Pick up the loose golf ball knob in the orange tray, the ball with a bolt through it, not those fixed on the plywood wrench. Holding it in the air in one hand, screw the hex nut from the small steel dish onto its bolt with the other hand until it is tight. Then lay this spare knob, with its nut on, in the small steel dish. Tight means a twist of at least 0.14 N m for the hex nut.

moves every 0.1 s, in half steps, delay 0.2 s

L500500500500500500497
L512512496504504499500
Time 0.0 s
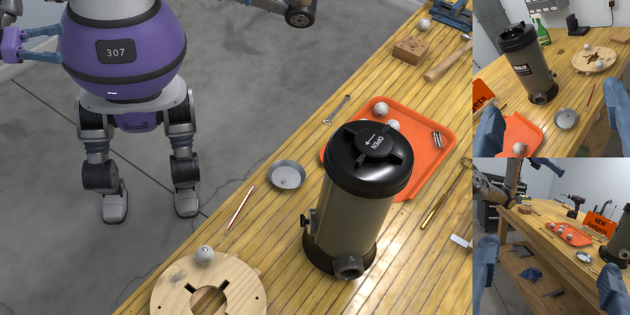C550 R399685501598507518518499402100e313745528 L524665519511529405401505491100e554717593

L529530488509510498493
L547546479513514498500
L561556474518518497495
L565564473519520496500
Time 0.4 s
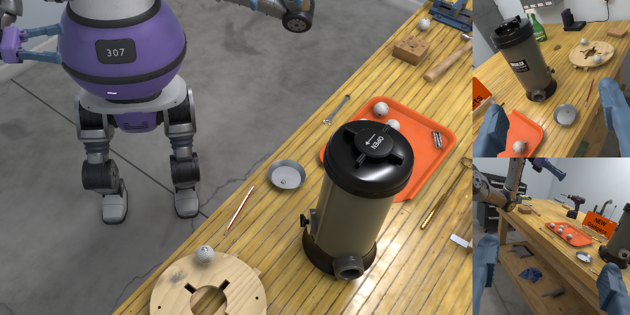C550 R399685501598507518518499402100e313745528 L529669517506533406400506496093e553721592

L567566472521522494496
L568566471521522494500
L570566473521520494495
L568568474522520496500
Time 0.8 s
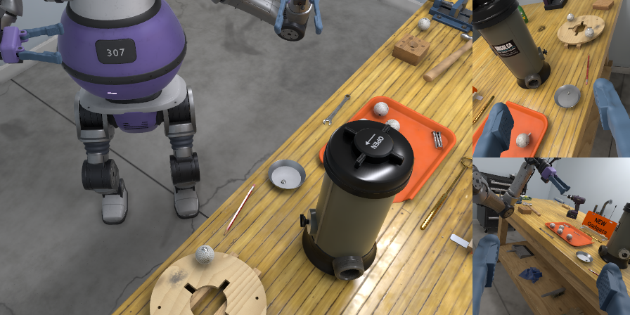C550 R399685501598507518518499402100e313745528 L543683511492547412401509513084e549730593

L568566474521520494496
L570566473521520494500
L570566473519520496495
L570564473519520496500
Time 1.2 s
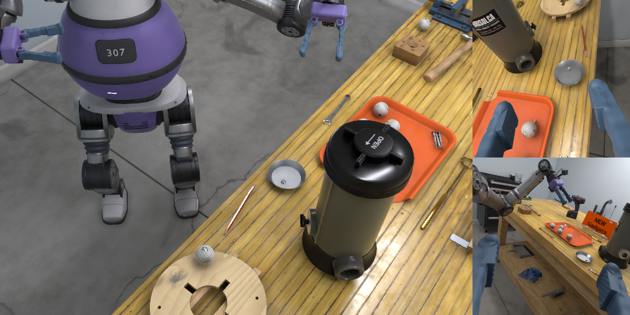C550 R399685502598507518518499402100e313745528 L558698505480561423405509531075e550728594

L567564472521522494496
L562558476518520494500
L556548481516514495500e514446472
L551542481514512495495e506464455
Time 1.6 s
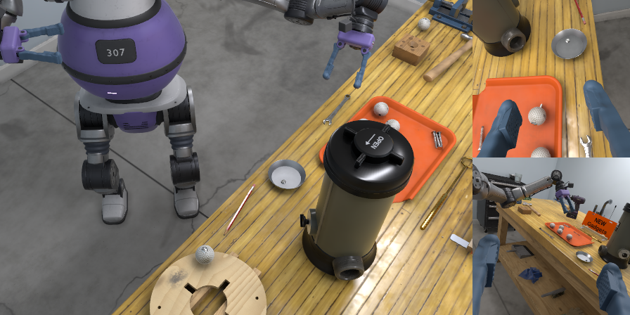C550 R399685501598507518518499402100e313745528 L573713499470572438412505548066e555717593

L552550479514514495500e496484435
L551568474514514495500
L532576473512512496500
L508576477508506497497
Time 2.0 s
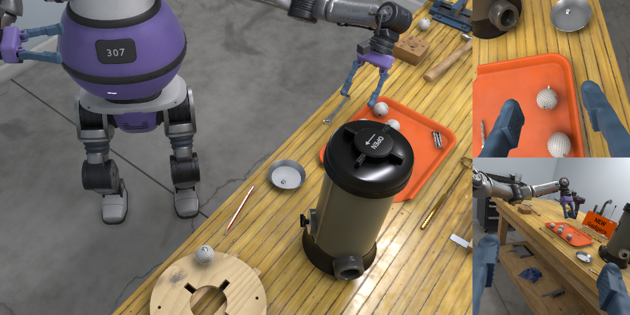C550 R399685502598507518518499402100e313745528 L585724495466579450418501558061e556709583

L495566484
L493552488
L494532492
hold
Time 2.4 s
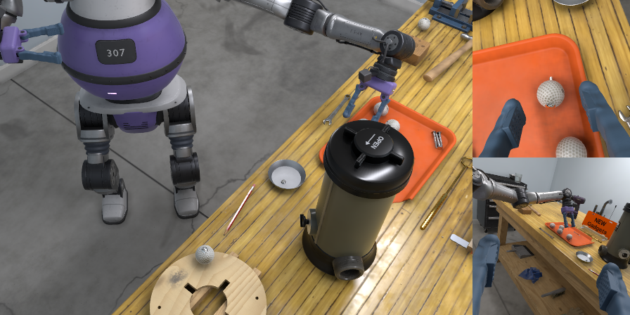C550 R399685502598507518518499402100e313745528 L587740491465582455421500561058e553711573

L499500498
hold
hold
L500510497
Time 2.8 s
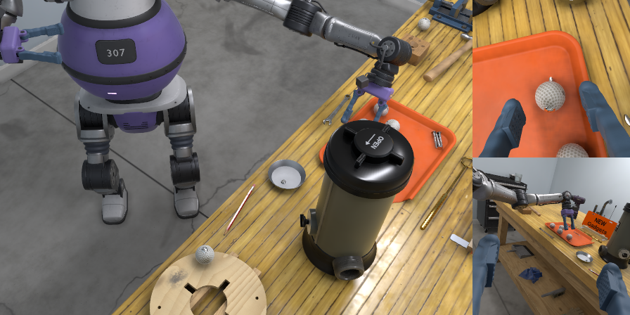C550 R399685502598507518518499402100e313745528 L586743490465582455421500561058e553713574

L500526493500500500496
L500538487
L501542484
L496540485
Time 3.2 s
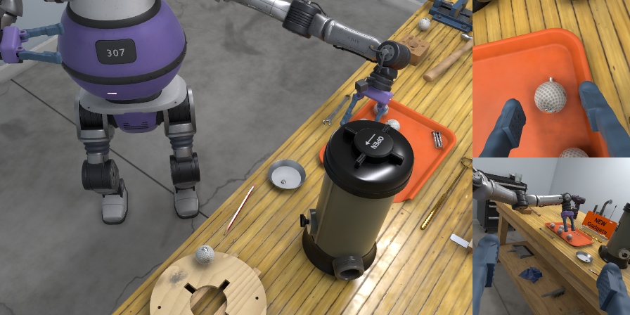C550 R399685502598507518518499402100e313746528 L586746489465582455421500561056e553714573

L492534486
L493524488
L493516490
L496510495
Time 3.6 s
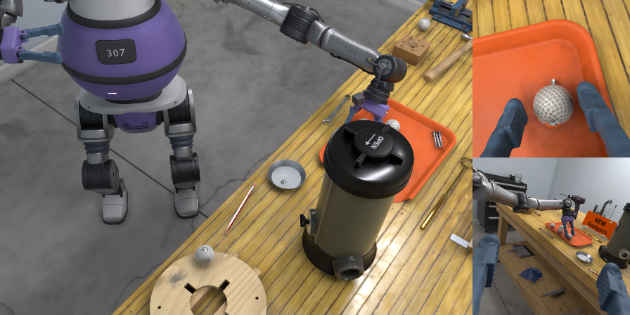C550 R399685502598507518518499402100e313746528 L585754486465582455421500561054e551716570

L499504498
hold
hold
L500500500500500500460
L500500500500500500460
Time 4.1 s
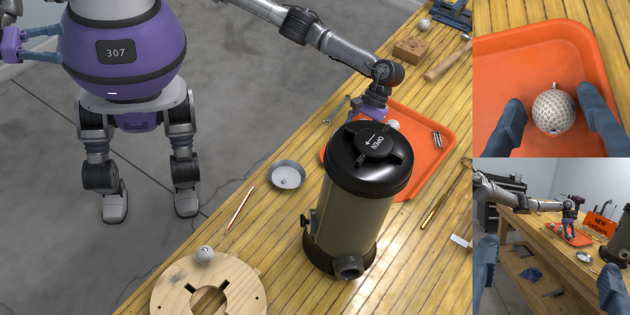C550 R399685501598507518518499402100e313745528 L585756485465582455420500561054e550717569

L500500500500500500460
L500500500500500500460
L500500500500500500490
L500500500500500500490
L500500500500500500490
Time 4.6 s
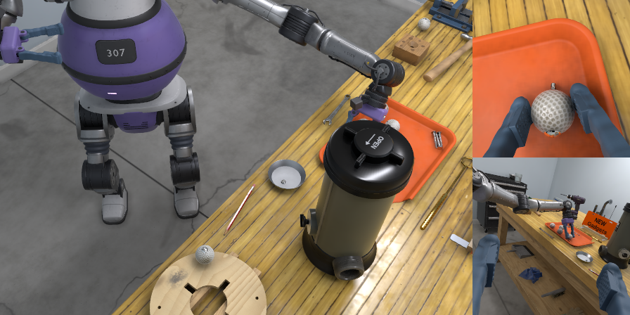C550 R399685501598507518518499402100e313746528 L585756485465582455420500561040e550717569

R504504499507502500500 L500482500
R510510497514502499496 L500456500
R514516495523504498500 L498430501
R518520491532506499495 L496414501
R521520492534506499500 L476418501500498500500e507486510
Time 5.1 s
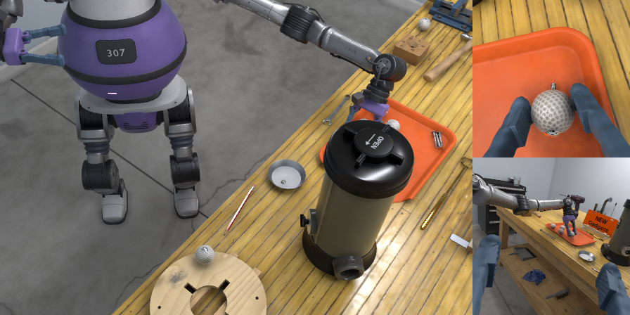C550 R401687501598505517517507402096e313746528 L585750485465582455420500561040e551716569

R521522492534506499497 L446432501498496501500
R522522493536506498500 L420458500498494501500
R522522493536506498500 L407478500497492502500
R523522490534506499500 L400490500498492504500
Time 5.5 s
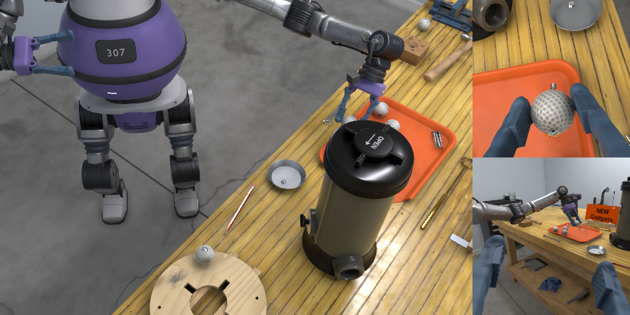C550 R405691499599500513513532406090e313749532 L576734485467582453419501559040e553713573

R523522490534506499495 L398494502498494504500e502514539
R523522490535506496500 L398494502497494502500e499516528
R521524492536506498497 L399492499497492502500
R521524492534506499500 L400492500500492503500
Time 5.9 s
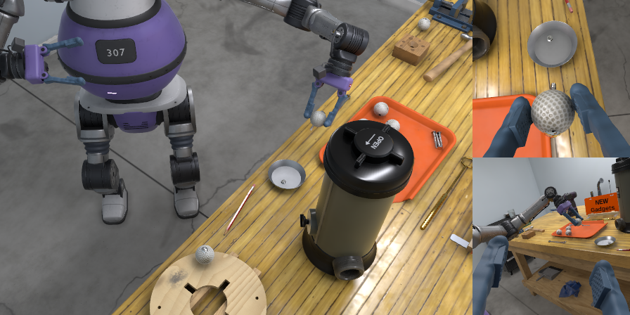C550 R410696497600496509510556418085e314752535 L555731485469581450416501554040e554716584

R521522492534506499500 L400492500500492503500
R523522490536508498500e510514513 L399494499497492502500
R521524492536506498495 L399492499497492502500
R521522492534506499500 L402490499498492501500
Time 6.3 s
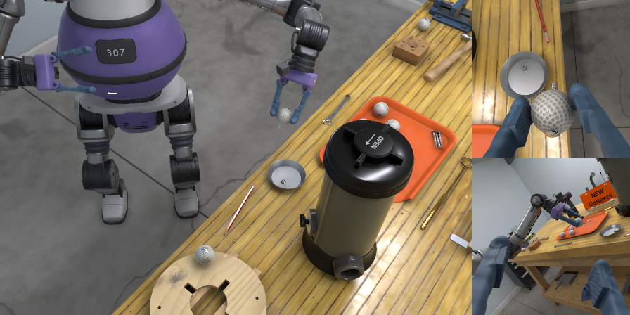C550 R415701495600493503507576435082e315755538 L533729485472580447412501548040e554717587

R523522490534506499497 L402490499498492501500
R521524492536506498500 L400492500500492503500e482528456
R521524492536506498500 L400492500498494504500e475532446
R521522492534506499500 L400492500498494501500
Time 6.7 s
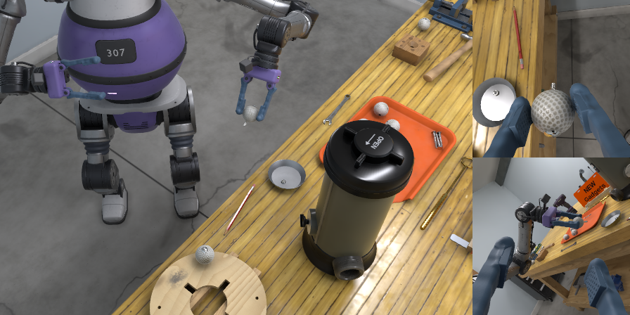C550 R420706493600491496506591458074e317757540 L511728485475579444409501542040e552720582

R524522492534506499495 L400492500498492501500
R523524490534506499500 L402490499498492501500
R521524492534506499497 L402492499498492501500
R521524492536508498500 L400492500498492501500
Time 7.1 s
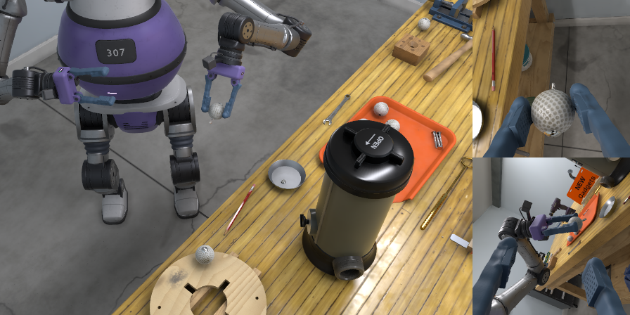C550 R425711491599492490506598484069e319758541 L489726485478579442407501536040e546726568

R521524492536508498500 L401492502498492501500
R521524492534506499500 L401490502498492501500
R521524492534506499495 L400492500498492501500e441484422
R523524490536506498500 L409494496497492502500e459460433
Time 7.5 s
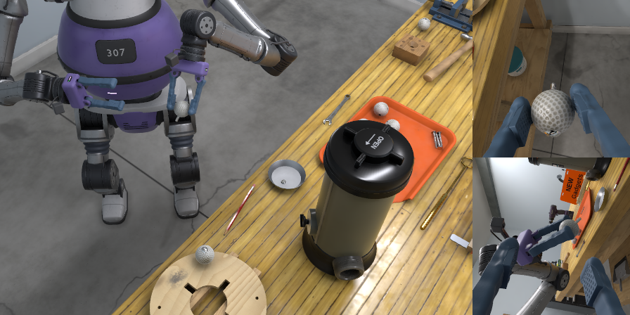C550 R430717490598494483507599510066e322760542 L467724485481578440405500530040e534730551

R526524491536506498497 L426494491497492502500e469452443
R539520488530504500500 L473500488498494501500e495466476
R556514485520502500500 L535506483e534484522
R562508486510502500500 L565508483
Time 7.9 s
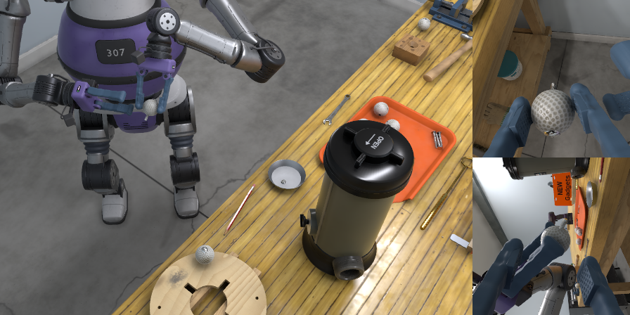C550 R436722487597498478510593536058e327763543 L449723483485576437403501524040e524723535

R554502489 L558508487
R532500493 L532504493
L513502498
R502500499
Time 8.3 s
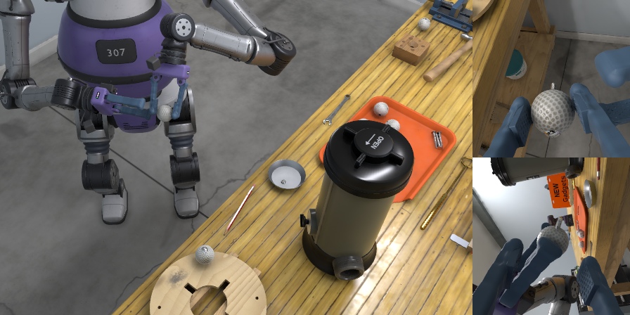C550 R448723485597500477510590542058e338763541 L460725480485577437403500523040e532721541

hold
hold
R513500498
R536502491
R552502489
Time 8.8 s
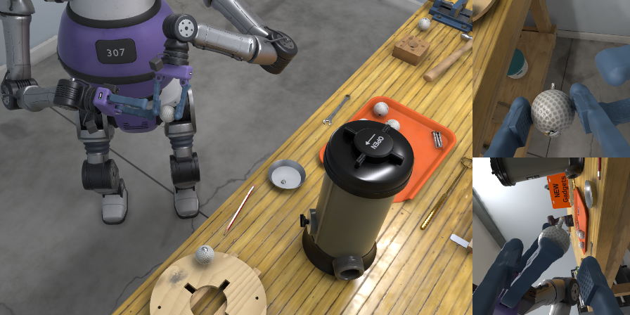C550 R449723484597500477510590542058e340763540 L461725480485577437403500523040e533721543

R556502488
R544500489
R531500491
R519500496
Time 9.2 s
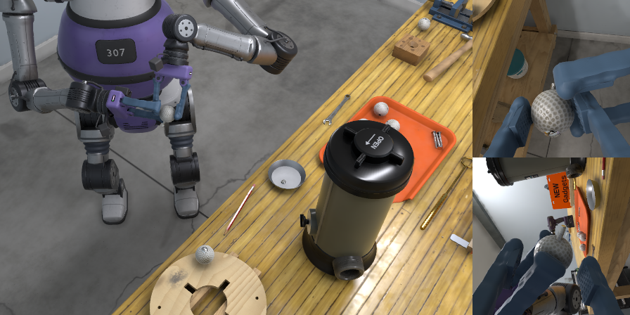C550 R459724482597500477510590542058e349762537 L461725480485577437403500523040e533721542

hold
hold
R498500501501500502460
R500500500501500502460
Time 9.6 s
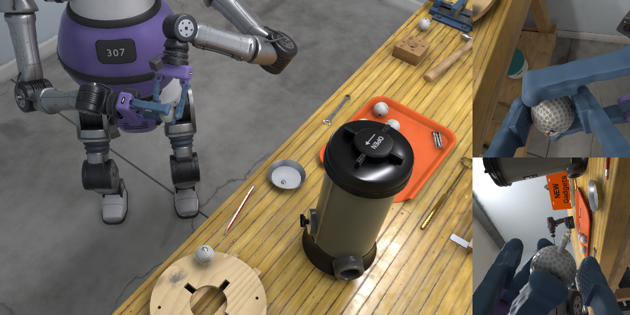C550 R463724481597500477510590542058e353761536 L461725480485576437403500523040e533721543

R500500500500500500460
R500500500500500500460
R499498498500500500461
hold
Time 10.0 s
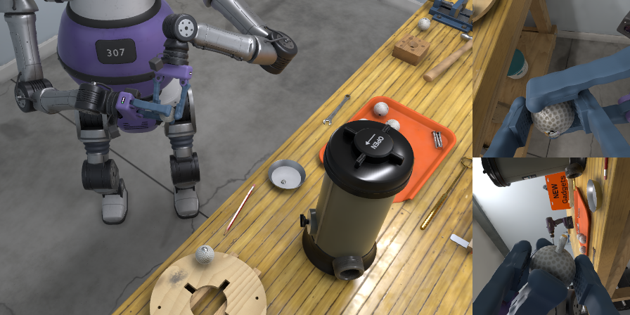C550 R463724481597501477510590543039e353761536 L461725480485576437403500523040e533721543

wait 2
L501502502500500500515
hold
L500500500
hold
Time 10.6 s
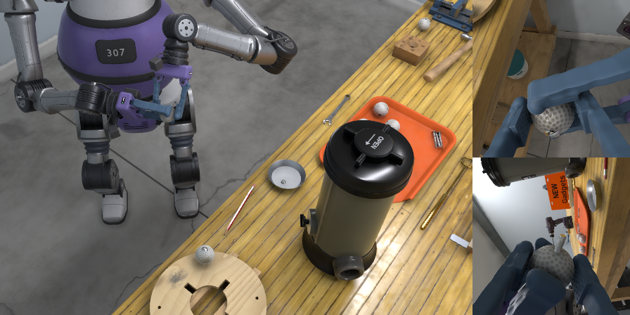C550 R463724481597501477510590542039e353761536 L461725480485576437403500523044e533721543

hold
R501500502 L502488509
L505470524
L510452540
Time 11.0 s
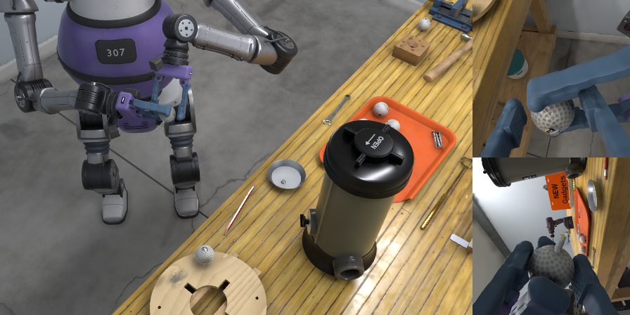C550 R463724481597501477510590543039e353761536 L461725480485576437403500523055e533721543

L514438552502500499496
R500500500491500502500 L535446539502504499500e534456519
R499500498475500504500 L563468510503510500490
R500500500456500511500 L584494485504514499500
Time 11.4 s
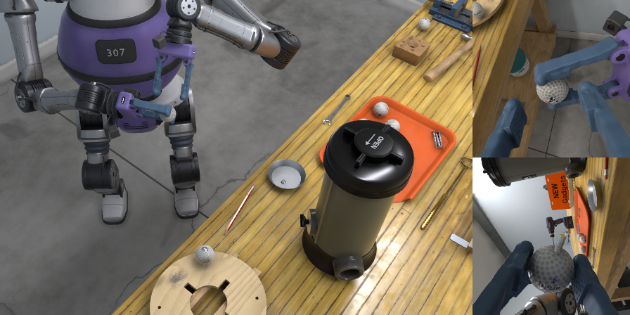C550 R463724481597500477509590542039e353761536 L463713489485576437403500524054e535717542

R500500500439500516500 L590512467504514499495
R499500498429500516500 L590520457503514498500
R499500498428500517500e465474467 L590522457502516499494
R500500500428500517500 L590522457502516499500
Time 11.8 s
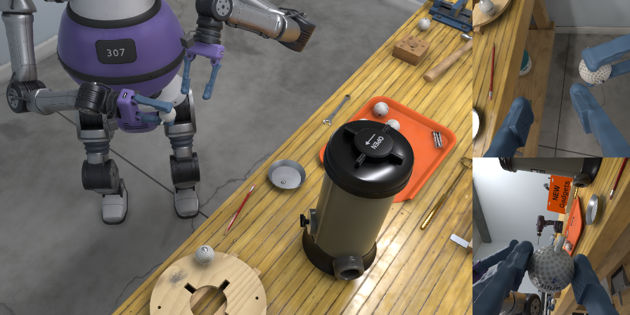C550 R463724481597500477501600506039e349759532 L482713485479578441406500533040e546712556

R501500502428500517500 L593522457502516499495
R500500500428500517500 L590522457502514499500
R499500498429500519500e468462461 L590522457503514498494
R499500498430498517500 L590522457502516496500
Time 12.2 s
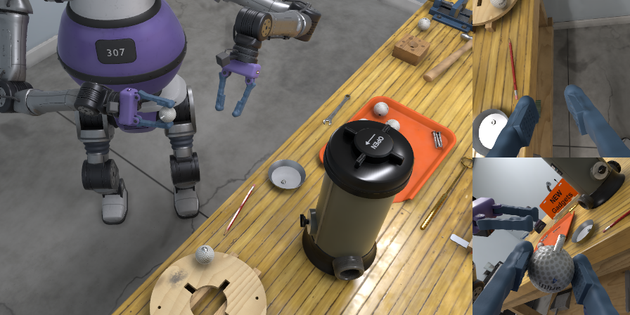C550 R463724481597500476488587452039e342753526 L502718475473579445411500545029e551711567

R500500500428498517500 L590522457502516496495
R500500500428500517500 L589522458503514498500
R500500500428500517500 L589522458502514499497
R500500500436500515500 L577536459500514497500
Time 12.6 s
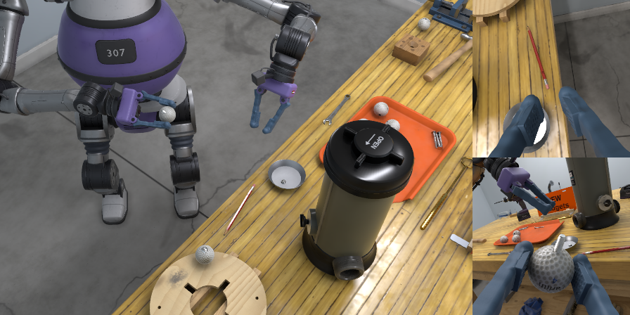C550 R463724481597500477479546414039e336745518 L522723466468581451416500555019e551712566

R500500500448500514500 L557558462500512497500
R503504500468500514500 L530576470
R508512501490498513500e502480486 L506582481500502497500
R510514503500498513500e508482487 L492574489
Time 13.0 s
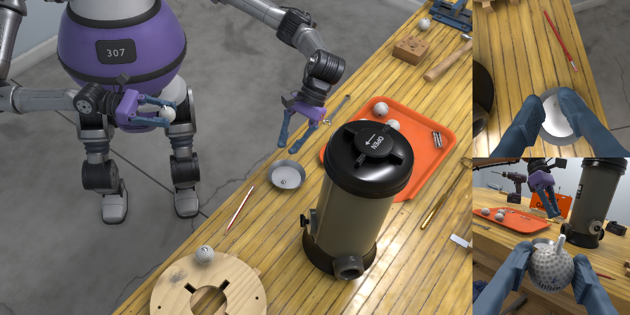C550 R463724481597501476476502403039e334740514 L537732458463581455422500563016e547712558

R510514503502500513500e508488491 L491558492
R508510501504502509500e508492494 L494536495
Re503496498 L498514497500498500500
hold
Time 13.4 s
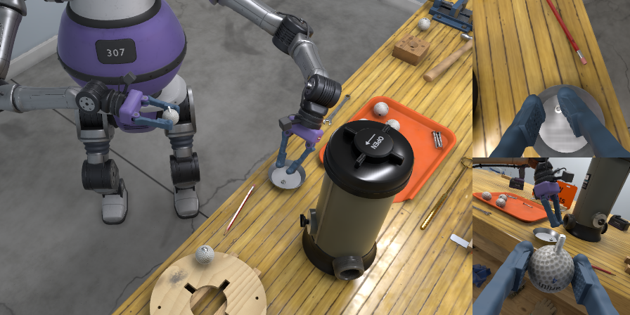C550 R465727481597509477477499403039e335736512 L536747455464582456423500563016e545717557

hold
hold
L500500500
L500510500
L498522501
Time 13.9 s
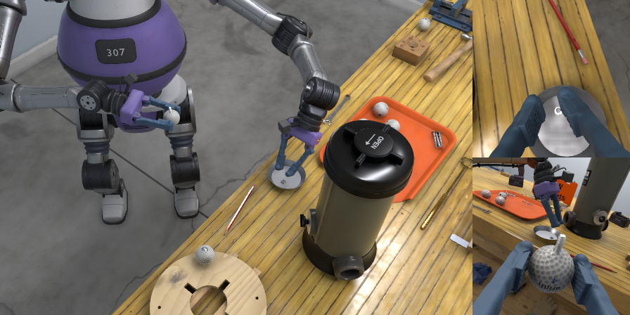C550 R466727481597510476476500403039e335736511 L536748455464582455422500563016e545718557

L497528500
L497530500
L500526500
L500520500
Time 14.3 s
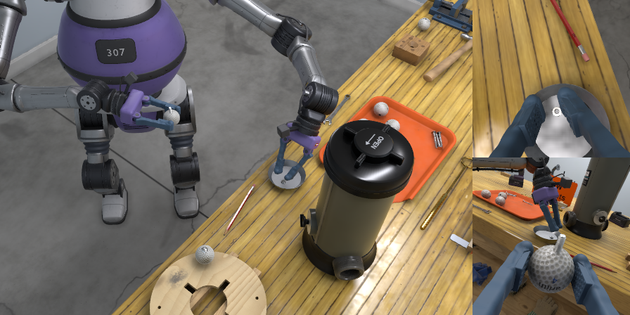C550 R466727481597510476476500403039e335736511 L536753455464582455422500563016e544719558

L500516500
L498514501
L500512500
L500512500
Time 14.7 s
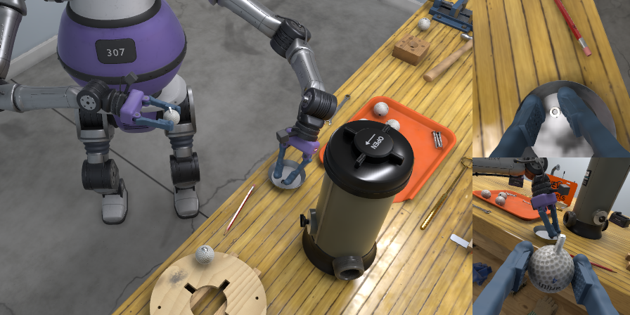C550 R466727481597510476476500403039e335736511 L536757455464582455422500563016e544721558

L500512500
L500512500
L500516500
L500520500
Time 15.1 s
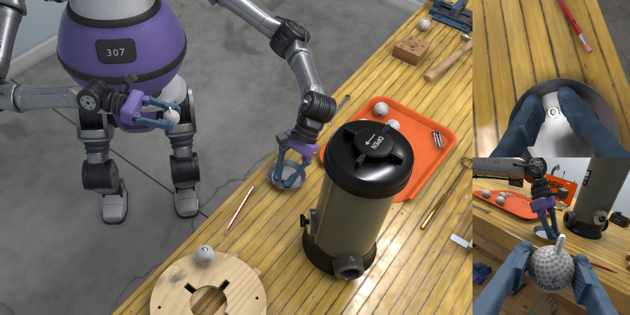C550 R466727481597510476476500403039e335736511 L536759455464582455422500563015e544722558

L500526500
R500502497 L500532500
hold
hold
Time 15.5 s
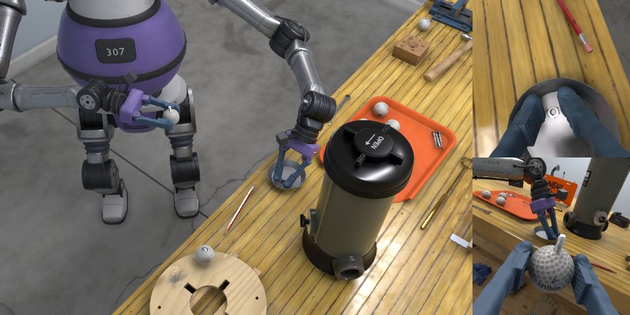C550 R465727481597510476476500403039e335736511 L536759455464581454422501563015e544722559

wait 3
L500538500
L500544500
L500550500
L500554500504500499492
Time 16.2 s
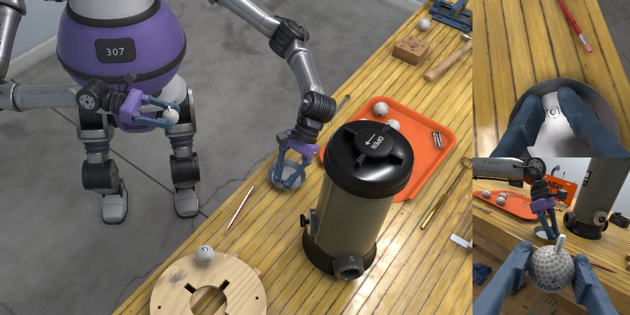C550 R465727482597510476476500403039e335736511 L536759455464581454422501563015e544722559

hold
hold
hold
hold
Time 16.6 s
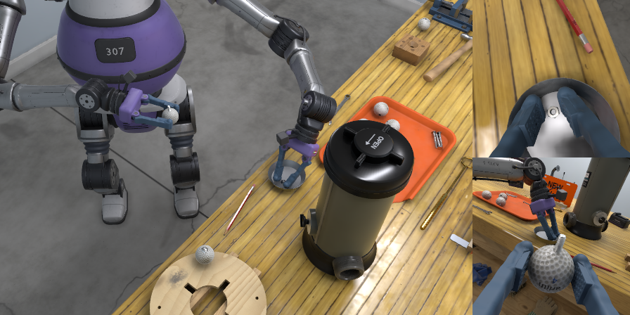C550 R465727482597510476476500403039e335736511 L536759455463580453422501563015e543723559

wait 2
L501554502
L501550502
L501524502
L501498502
